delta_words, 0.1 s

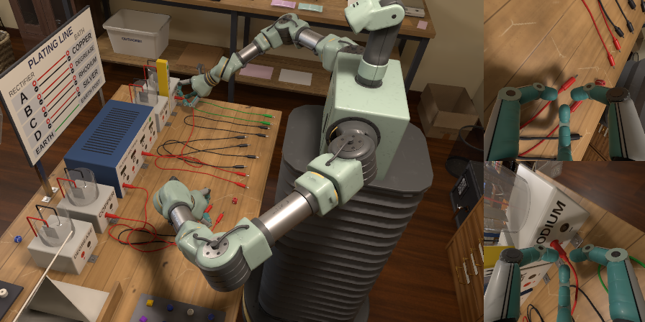R -190 943 1341, -72 68 11, 67 73 -10, 19, tips 0 -18 133, 15 9 132, -15 9 132. L -67 959 773, 29 81 51, 39 -59 71, 23, tips 0 19 132, 17 -10 133, -17 -10 132. Base. Camera 1829, 4 69 72, 100 -6 0

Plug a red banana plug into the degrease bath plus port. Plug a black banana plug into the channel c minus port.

R right 16 up 12 near 5 cw 6 tipright 1 open 4t500499500i502501500m498501500 L right 0t500500501i501500500m500500500
